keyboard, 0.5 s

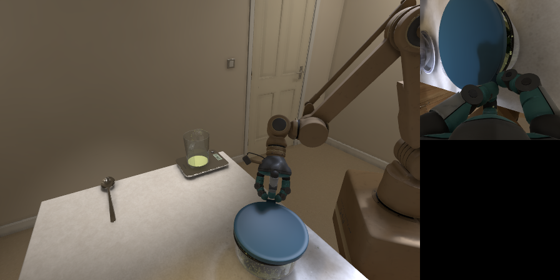R 174 457 520, -18 76 -62, 20 65 73, 11, tips 0 3 110, 19 11 118, -20 11 118. Camera 582, -1 45 89, 100 3 0

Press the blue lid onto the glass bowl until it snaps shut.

> x11
